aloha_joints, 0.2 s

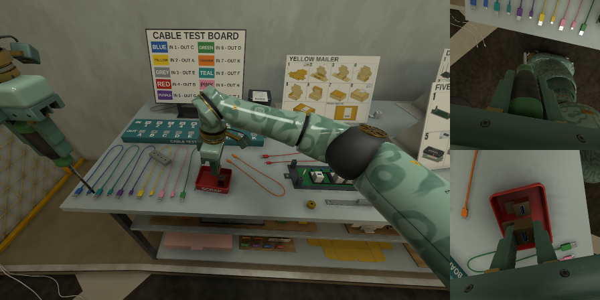R joints 92 -1 -84 69 -137 114 129, 519 49 79, 0 0 -100, -99 13 0, 23. L joints 147 68 -111 119 161 -127 95, 382 321 271, 0 0 -100, -2 -100 0, 29. Torso joints 283. Base. Camera 172 3 474, 74 4 -68, 5 -100 0
[2.563, 1.189, -1.941, 2.084, 2.811, -2.221, 1.657, 0.26, 1.614, -0.011, -1.466, 1.212, -2.389, 1.993, 2.253, 0.21, 0.283, 0.000, 0.000, 0.000]

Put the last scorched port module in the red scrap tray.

[2.564, 1.188, -1.941, 2.084, 2.812, -2.222, 1.658, 0.17, 1.613, -0.008, -1.465, 1.213, -2.389, 1.992, 2.252, 0.01, 0.283, 0.000, 0.000, 0.000]
